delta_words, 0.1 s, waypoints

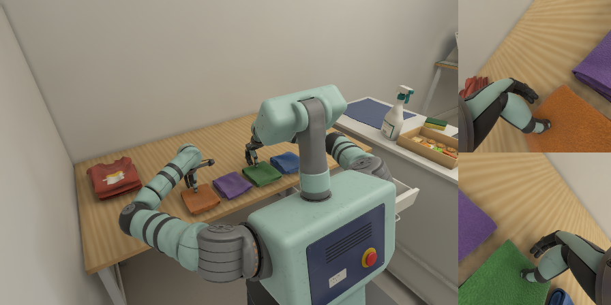R 81 712 984, 14 96 -25, -47 28 84, 34, tips 12 16 105, 18 62 105, 4 63 105. L -176 712 835, 10 98 -19, 47 -22 -85, 45, tips 13 -11 104, 18 -68 105, 3 -68 105. Base. Camera 1523, -2 55 84, 100 4 0

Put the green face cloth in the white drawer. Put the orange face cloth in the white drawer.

R down 11 near 1 tipaway 0 open 1t500500500m500502500 L down 11 tipaway 1 tipright 1 open 1t500500500i500500500m500500500 B500500500
